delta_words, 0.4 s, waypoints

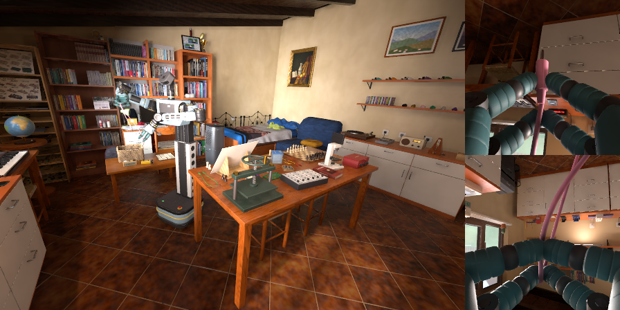R -797 150 1436, 24 50 -83, 96 1 28, 0, tips 19 -4 110, 19 6 109, -19 7 129, -19 -7 129. L -687 399 1462, -65 76 -10, 28 11 -95, 5, tips 19 9 131, 19 -11 131, -19 -5 130, -19 5 130. Base. Camera 1457, 1 33 95, 100 -4 0

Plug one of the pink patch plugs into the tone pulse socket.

R left 3 down 1 near 1 tipaway 0t500514488i500479478m500496498r500504498 L left 2 down 1 near 1 tipaway 0 close 4t500487494i500523488m500516491r500483491 B510500495
